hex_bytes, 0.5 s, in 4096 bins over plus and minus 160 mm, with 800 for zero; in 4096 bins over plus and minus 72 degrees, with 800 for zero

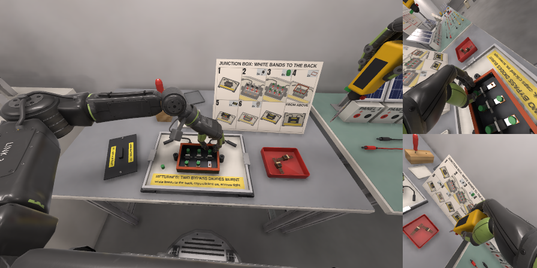R 404 148 328, 0 100 0, -28 0 96, 36, tips 17 21 124, 21 72 126, 4 72 125, -13 67 121, -28 67 109. L 33 428 313, 4 100 1, -100 4 4, 14, tips 15 -32 124, 24 -61 125, 7 -61 125, -9 -40 66, -21 -40 59. Base. Head 4 48. Camera 478, 0 75 66, 100 0 0

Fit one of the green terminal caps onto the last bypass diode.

8068027FE800800800C828008008008008008008008008008008008008008008007E784E86E8DA8027FFDAB800800800800800800800800800800800800800800800800800800800800
